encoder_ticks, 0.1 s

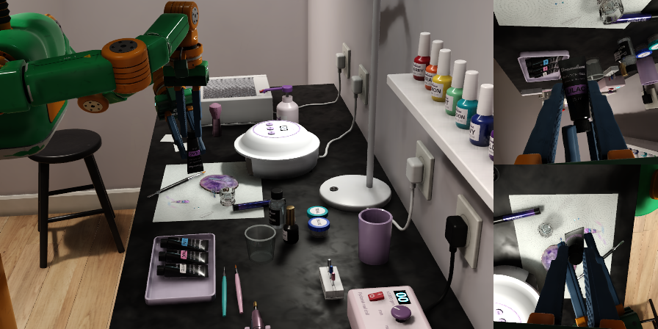R joints 93 -7 -78 65 -93 101 170, 370 51 924, 0 1 -100, -99 14 0, 17. L joints 14 36 -12 118 77 -76 -42, 369 58 878, 27 -76 -59, 96 28 8, 27. Torso joints 741. Camera 441 -1157 1391, 3 91 -41, 100 -5 -4
3101,1971,1161,2788,994,3195,3979,17,2210,2455,1914,3396,2926,1187,1565,27,741

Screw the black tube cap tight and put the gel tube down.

3103,1970,1161,2792,992,3193,3978,30,2207,2456,1915,3400,2924,1189,1565,21,741
